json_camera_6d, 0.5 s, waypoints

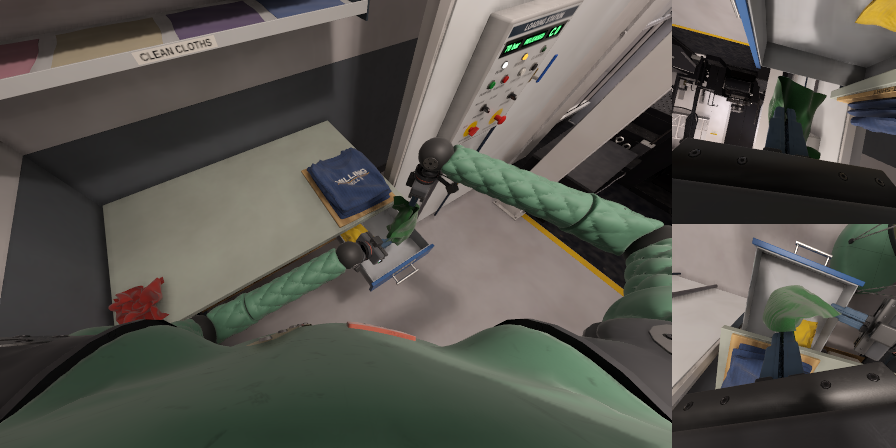R 269 -78 781, 0 53 85, -45 76 -47, 3. L 197 71 858, 74 -14 66, -53 -72 45, 2. Base. Head 0 58. Camera 1665, 0 -52 -85
{"right": {"position": [0.269, -0.078, 0.781], "rotation": [0.894, 0.380, -0.238, -0.448, 0.761, -0.469], "gripper": 0.003}, "left": {"position": [0.197, 0.071, 0.858], "rotation": [-0.408, 0.680, 0.609, -0.533, -0.719, 0.446], "gripper": 0.002}, "base": [0.000, 0.000, 0.000], "head": [-0.002, 1.013]}

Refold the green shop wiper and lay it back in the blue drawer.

{"right": {"position": [0.286, -0.073, 0.801], "rotation": [0.987, 0.151, -0.056, -0.158, 0.842, -0.515], "gripper": 0.000}, "left": {"position": [0.162, 0.054, 0.797], "rotation": [-0.557, 0.690, 0.462, -0.529, -0.723, 0.444], "gripper": 0.000}, "base": [0.000, 0.000, 0.000], "head": [-0.003, 1.010]}
